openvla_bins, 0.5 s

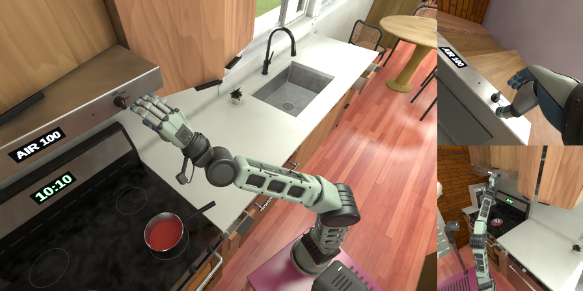R -168 -67 504, -86 -47 22, -3 -38 -93, 52, tips 13 7 105, 17 71 105, 3 71 105, -11 72 102, -23 73 92. Camera 1946, -2 -66 -76

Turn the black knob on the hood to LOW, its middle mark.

98 115 125 128 127 126 108 128 131 128 128 123 128 128 123 128 128 123 128 128 122 128
